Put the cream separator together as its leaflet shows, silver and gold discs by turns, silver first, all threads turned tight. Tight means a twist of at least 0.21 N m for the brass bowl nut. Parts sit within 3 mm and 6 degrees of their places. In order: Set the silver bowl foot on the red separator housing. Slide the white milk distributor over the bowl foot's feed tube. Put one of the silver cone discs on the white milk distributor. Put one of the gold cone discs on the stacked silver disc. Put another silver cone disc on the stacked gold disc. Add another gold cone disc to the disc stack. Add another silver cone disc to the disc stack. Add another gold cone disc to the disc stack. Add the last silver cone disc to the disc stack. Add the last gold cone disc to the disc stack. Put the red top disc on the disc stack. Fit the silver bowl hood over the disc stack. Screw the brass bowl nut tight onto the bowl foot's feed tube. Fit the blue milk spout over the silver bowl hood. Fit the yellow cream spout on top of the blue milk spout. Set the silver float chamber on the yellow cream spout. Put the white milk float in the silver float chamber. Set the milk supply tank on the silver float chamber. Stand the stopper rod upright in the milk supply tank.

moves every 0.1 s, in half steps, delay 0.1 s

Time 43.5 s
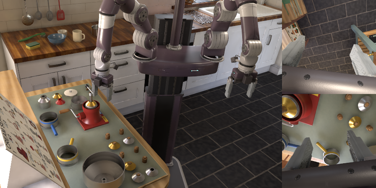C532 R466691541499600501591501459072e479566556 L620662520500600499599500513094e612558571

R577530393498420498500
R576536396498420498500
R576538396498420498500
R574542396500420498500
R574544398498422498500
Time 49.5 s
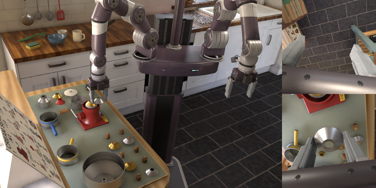C532 R457699552501600499591500541056e469573558 L620662520500600499599500513094e612558571

R445502596502516500500
R455502575500512502500
R467502556
R482500531500502502500
hold
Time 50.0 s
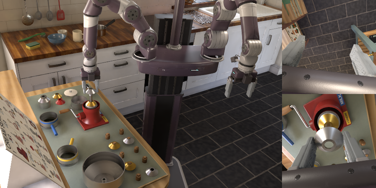C532 R445700572501600499595500530056e459574576 L619662520500600499599500513094e612558571

hold
R502498502
R502502502
R503520503
R503540503
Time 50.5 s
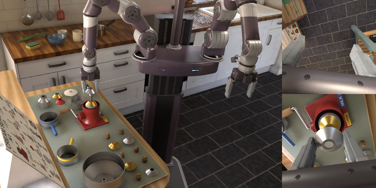C532 R445701572500600500595500530056e458574577 L620662520500600499599500513094e612558571

R505548503
R502550502500500500500
R502558500e460556486 Le500502500
R502562502
R502542502
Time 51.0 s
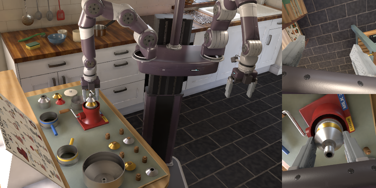C532 R445715572501600500595499530056e450587574 L620662520500600499599500513094e612558571

R502514502500500502510
R502500502
hold
hold
hold
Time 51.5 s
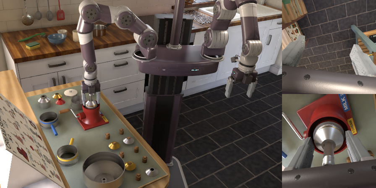C532 R445719572500600501595500530066e447592573 L620662520500600499599500513094e612558571

hold
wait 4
R504498501
hold
hold
hold
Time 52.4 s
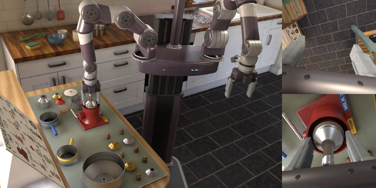C532 R446719572500600501595500530066e447592573 L619662520500600499599500513094e612558571

R502484502
R502466502
R502436502
R504410499500500500506
R512396487500492498500
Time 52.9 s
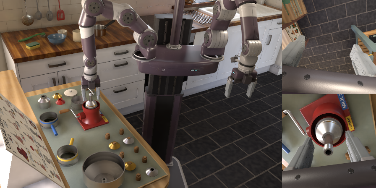C532 R445710572500600500595500530066e450585574 L619662520500600499599500513094e612558571

R524400470500482498500
R545434441500472500500
R561474413500462500500
R569506401500454498500
R570522399500448498500
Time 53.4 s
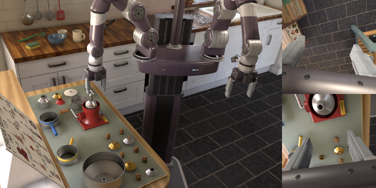C532 R456693558500600500585500552072e468568568 L620662520500600499599500513094e612558571

R569532403500442498500
R569538405500438498500
R569542405498436500500
R567544405498436500500
R568546407498436498500
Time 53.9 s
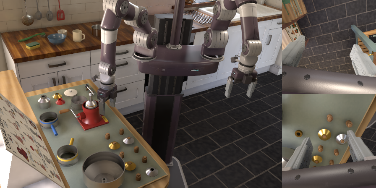C532 R473703532500600501546499589072e479576545 L620662520500600499599500513094e612558571

R568550409498436498500
R566552410498438498500
R564552410496440499500
R565554412496446499500
R565554412498452500500
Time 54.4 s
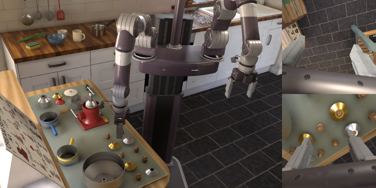C532 R490717508500600501491499600072e493591527 L620662520500600499599500513094e612558571

R558550420498462500500
R549544432498470498500
R539536446498480498500
R529526463498488498500
R516512480
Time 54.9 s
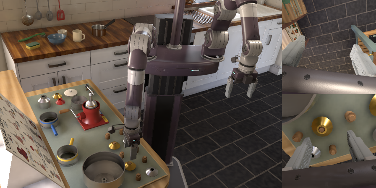C532 R503729489500600501464499593072e505607518 L620662520500600499599500513094e612558571

hold
R500500502
hold
hold
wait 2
R498498502
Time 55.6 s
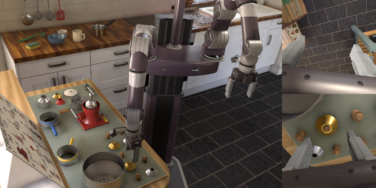C532 R504730488501600500463500593072e506610517 L620662520500600499599500513094e612558571

hold
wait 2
R498522498498498500500 Le499510504
R494546493
R494554493
R495550495
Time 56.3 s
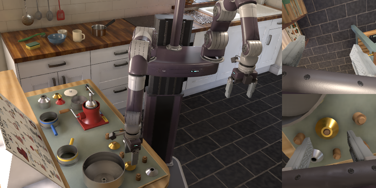C532 R503736487501600500462500592072e505615516 L620662520500600499599500513094e612559572

R498544498
R500534500
R500518502
hold
hold
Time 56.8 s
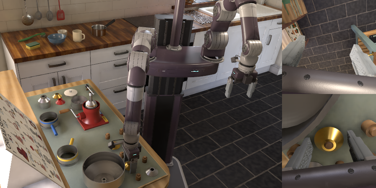C532 R502746486501600500462500592072e505625515 L620662520500600499599500513094e612559572

R500498502500500502476
hold
hold
hold
hold
hold
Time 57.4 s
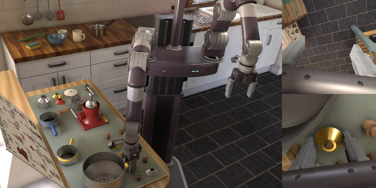C532 R502746486500600500462500592056e505625515 L620662520500600499599500513094e612559572

R500484502
R499466504
R494436510500506500500
R488412521500514500500
R471406545500524500500
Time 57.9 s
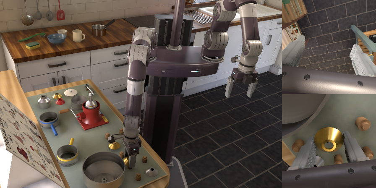C532 R501737487500600499465500594056e505618516 L620662520500600499599500513094e612559572

R456412569502536500500
R445424584502546498500
R440434591502552500500
R437444596502558500500
R436450600502562500500
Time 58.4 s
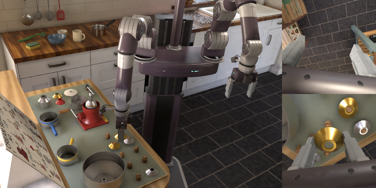C532 R489716507500600499502501600056e495594526 L620662520500600499599500513094e612559572

R434456602502564500500
R432458603502566500500
R431462605502568500500
R431468605502566500500
R431472607502564500500
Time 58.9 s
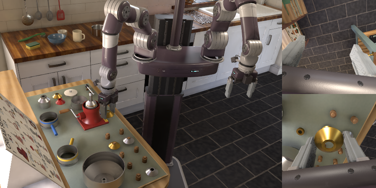C532 R471705533500600499559501581056e480580543 L620662520500600499599500513094e612559572

R431476607502560500500
R432480611502556500500
R434486609502550502500
R440492599500540502500
R447496585500530500500
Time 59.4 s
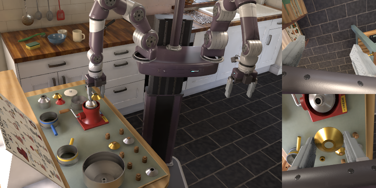C532 R453700560500600499590500543056e466574565 L620662520500600499599500513094e612559572

R457498567502520500500
R472502549502512502500
R487502525
R496500509
hold
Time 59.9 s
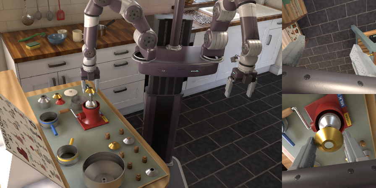C532 R445700572500600500595500530056e460574577 L619662520500600499599500513094e612559572

R502498502
hold
hold
R504520501
R504542501
R504548501
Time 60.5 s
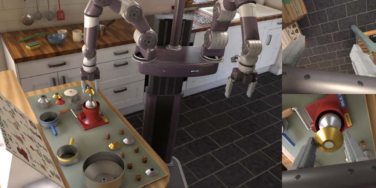C532 R445702572500600500595500530056e459576577 L620662520500600499599500513094e612559572

R502546502
R500552500500500500490e491552498 Le500498500
R502558502
R502538502
R502514502498500502511
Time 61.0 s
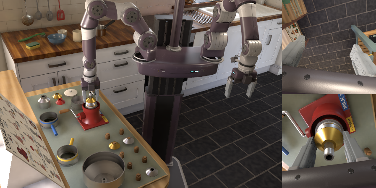C532 R445717572501600500595499530055e453590575 L619662520500600499599500513094e612559572

Re515506505
Re516502507
Re516502507
Re516502507
Re516502507
Re516502507
Re516502507
Re516502507
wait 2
R502484502e528490508 Le500498500
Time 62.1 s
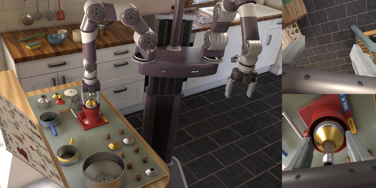C532 R445719572500600500595500530066e452592575 L620662520500600499599500513094e612559572

R502466502500500502500e541474511
R505432503e548444514
R506404501500500500506e559420516
R517392486
R534398468
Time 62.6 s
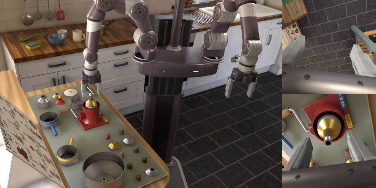C532 R446703572499600500595501530072e463580578 L620662520500600499599500513094e612559571

R557428443
R577466420500502498500
R586500408
R590518407500502498500
R589530409
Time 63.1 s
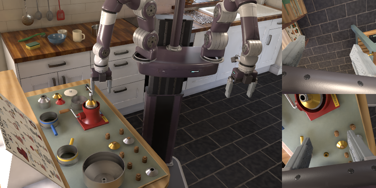C532 R463692553498600501596501529072e481568570 L620662520500600499599500513094e612559571

R587536411497504497500
R587540411
R590546413498502498500
R588548415498504498500
R586550414
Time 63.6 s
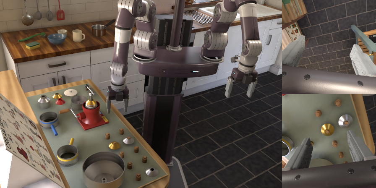C532 R485702530498600501596501527072e493577550 L620662520500600499599500513094e612559571

R584552416497502497500
R584554416497502497500
R582554417498504498500
R583556419
R581558419498502498500
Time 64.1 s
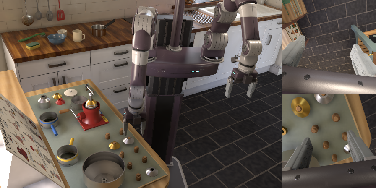C532 R507717507498600501597501524072e508592532 L620662520500600499599500513094e612558571

R579558419
R572552427498502498500
R564546437
R549536452
R534526468
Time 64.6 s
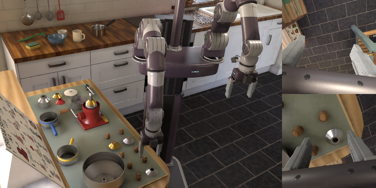C532 R525731488498600501597501522072e521611522 L620662520500600499599500513094e612558572

R519514484
hold
hold
hold
hold
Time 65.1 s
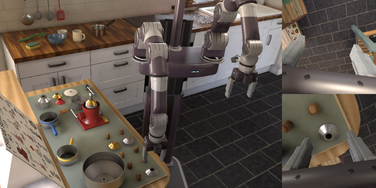C532 R528733484499600501597501522072e524617521 L620662520500600499599500513094e612558572

R498522492500502498500
R499544486499502496500
R499554486
R499550488
R499544496498500500500
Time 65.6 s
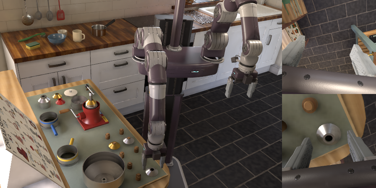C532 R528742481500600501598499521072e523625519 L620662520500600499599500513094e612558572

R500534500
R500518502
hold
hold
R500502502500500500476
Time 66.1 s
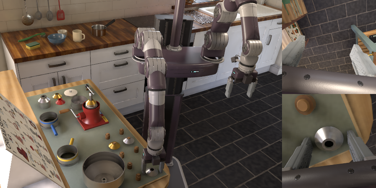C532 R528748481500600500598500521072e523632519 L620662520500600499599500513094e612558572

hold
hold
hold
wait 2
R499488504500500500490
R497470505
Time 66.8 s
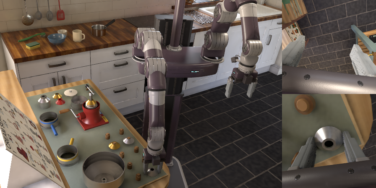C532 R528748481500600500598500521055e523633519 L620662520500600499599500513094e612558571

R492436510
R482410520
R458406544500500500500
R436414565
R421424579
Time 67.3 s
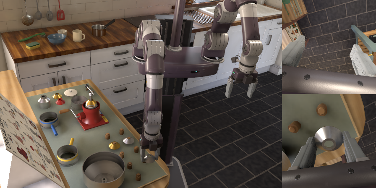C532 R522729487501600499598500521055e520614521 L620662520500600499599500513094e612558572

R416434584
R414440586
R412444587
R411448589
R411452591
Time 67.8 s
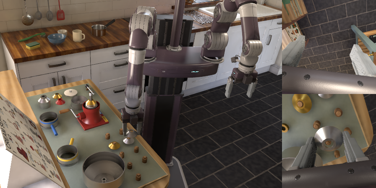C532 R500713509501600499598499521055e505592533 L620662520500600499599500513094e612558571

R412456593
R410458593
R408462594
R409466591
R416474586
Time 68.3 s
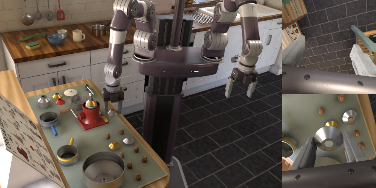C532 R476702532501600498598499521055e489579550 L620662520500600499599500513094e612559571

R427482577
R443490559
R460494543
R481496525
R494498510
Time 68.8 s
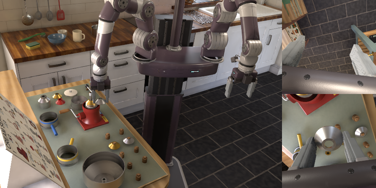C532 R461699548501600499598499521055e478575563 L620662520500600499599500513094e612559571

hold
hold
B499500500
B492496500
B478490500
